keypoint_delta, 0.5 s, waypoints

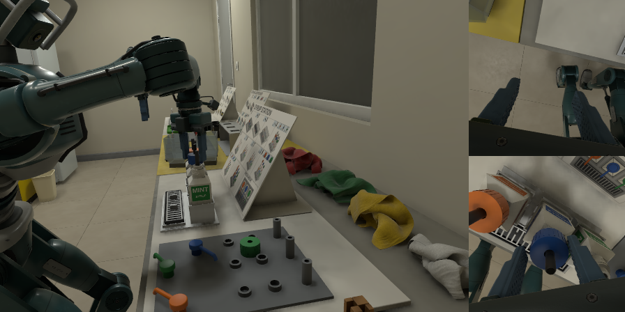R -124 222 861, 1 100 0, 83 0 -56, 51. L -329 140 1148, 1 100 0, 19 0 -98, 65. Base. Camera 392, -1 26 97, 100 5 0

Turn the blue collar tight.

R499501499545500516456500487
